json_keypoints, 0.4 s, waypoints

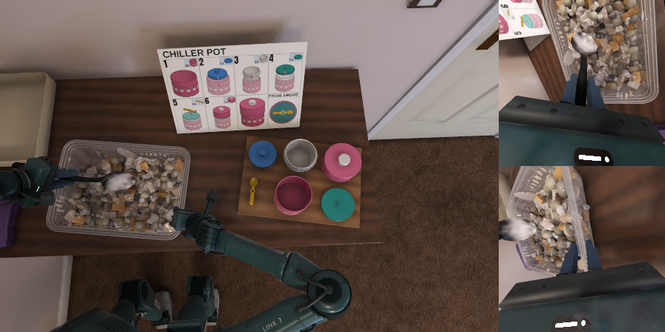R 396 -163 948, 41 50 -77, -11 -81 -58, 16. L 482 93 1091, 30 -33 -89, -69 56 -45, 19. Base. Camera 263 -361 1904, 26 -1 -97, -6 -100 0
{"right": {"points": [347.6, -222.7, 1039.9, 398.5, -148.6, 958.4, 394.5, -178.0, 937.3]}, "left": {"points": [445.8, 132.2, 1198.7, 468.9, 103.5, 1082.8, 495.7, 81.6, 1100.1]}, "base": [0.0, 0.0, 0.000]}

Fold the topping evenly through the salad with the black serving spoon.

{"right": {"points": [347.1, -222.2, 1040.6, 397.2, -154.9, 954.2, 395.1, -171.1, 942.7]}, "left": {"points": [528.2, 123.3, 1228.9, 527.6, 120.2, 1108.1, 554.5, 109.3, 1111.8]}}
